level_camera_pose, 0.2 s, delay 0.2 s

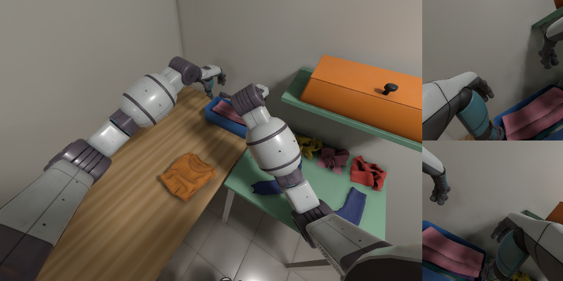R 198 490 588, 16 94 31, 57 -35 75, 73, tips 21 11 154, 30 105 155, 6 105 155. L 26 481 716, 23 94 26, -54 34 -77, 76, tips 21 -10 153, 30 -106 154, 6 -106 154. Base. Head -7 51. Camera 694, 0 78 63, 100 0 0
R549623397516594531557465575073t500500500i500500500m500500500 L507620429523594526446534423076t500500500i500500500m500500500 B500500500 E500500

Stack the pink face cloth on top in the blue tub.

R545618389517593533549463579107t500482500i500518500m500518500 L500615422522592532452539421109t501518500i500482500m500482500
